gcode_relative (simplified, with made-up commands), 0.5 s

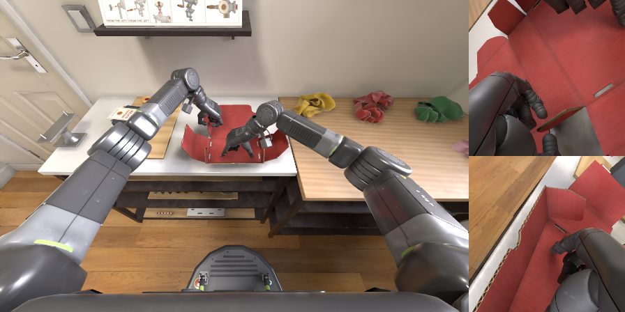R 496 -13 19, 0 -3 -100, 3 100 -3, 72, tips 15 -12 123, 15 105 124, 6 44 74, -10 40 66, -22 39 60. L 643 109 38, 12 26 -96, -3 97 26, 10, tips 17 -28 106, 18 -63 108, 6 -43 75, -10 -40 67, -21 -39 60. Base. Camera 106 0 537, 60 0 -80, -1 -100 0

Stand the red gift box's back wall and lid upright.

T1 G91 G1 X-1.0 Y-0.8 Z-18.8 A0.0 B0.0 C0.0 S72.2
T2 G91 G1 X-1.2 Y-0.5 Z-1.1 A0.0 B0.0 C0.0 S0.5
T2 M100 (thumb) 0.9 -5.3 0.3
T2 M100 (index) 1.0 8.0 0.3
M100 (base) -0.3 0.0 0.0
